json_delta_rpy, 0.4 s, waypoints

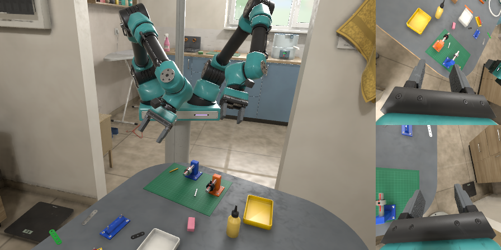R 710 -159 163, 33 -55 -77, -41 -82 40, 65. L 689 133 217, 67 -24 -70, -12 -97 22, 54. Camera 1518 -137 536, -91 12 -39, 12 99 4

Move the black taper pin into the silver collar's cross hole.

{"right": {"position": {"x": -36.9, "y": -79.5, "z": 36.0}, "rotation": {"roll": 4.7, "pitch": -4.3, "yaw": 4.8}, "grip": 0.73}, "left": {"position": {"x": 75.2, "y": -38.7, "z": -40.5}, "rotation": {"roll": 7.5, "pitch": 5.2, "yaw": 1.8}, "grip": 0.46}}
